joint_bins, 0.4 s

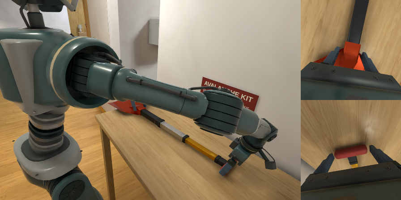R joints 71 71 -102 60 -60 65 -104, 424 -535 27, 4 30 -95, -99 14 0, 110. L joints 56 21 -66 74 -106 77 126, 510 40 43, -5 -36 -93, -99 15 -1, 68. Torso joints 484. Base. Camera -174 -610 542, 69 58 -43, 65 -76 2

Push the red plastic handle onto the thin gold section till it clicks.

157 146 140 147 108 162 146 255 147 136 138 149 141 154 144 157 128 128 128 128
